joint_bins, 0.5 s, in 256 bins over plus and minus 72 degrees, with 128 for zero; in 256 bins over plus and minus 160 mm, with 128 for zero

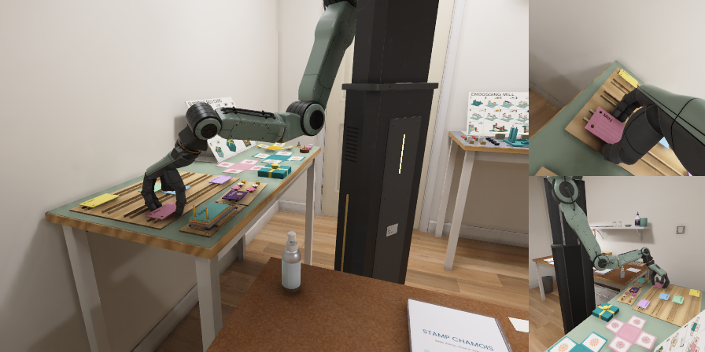R joints -99 17 82 -32 -81 59, 86 586 23, 0 -1 -100, 77 63 0, 59, tips 20 17 149, 31 94 150, 8 95 150, -13 48 80. Torso joints 695. Base. Camera -705 721 342, 84 -46 -30, -49 -87 -1

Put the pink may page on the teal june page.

128 128 128 128 128 128 87 128 130 128 128 125 128 128 126 128 128 128 128 128 128 128 128
